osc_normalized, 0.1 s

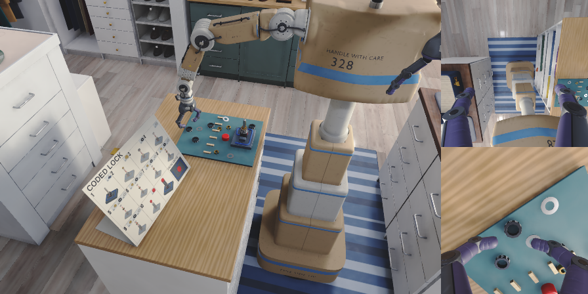R 2 -673 46, 0 1 -100, -79 61 1, 48, tips 0 -32 130, 0 32 131. L 396 82 616, 1 0 -100, 0 -100 0, 126, tips 0 75 146, 0 -74 147. Base. Camera 1119 -257 1062, -69 -16 -70, -22 98 -1

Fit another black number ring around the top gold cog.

[-0.002, -0.003, -0.014, 0.000, 0.000, 0.000, 0.24, 0.000, 0.000, 0.000, 0.000, 0.000, 0.000, 0.000, 0.003, 0.000, 0.000, 0.000, 0.000, -1.00, 0.000, 0.000, 0.000, 0.000, 0.000, 0.000, 0.000, 0.000, 0.000]
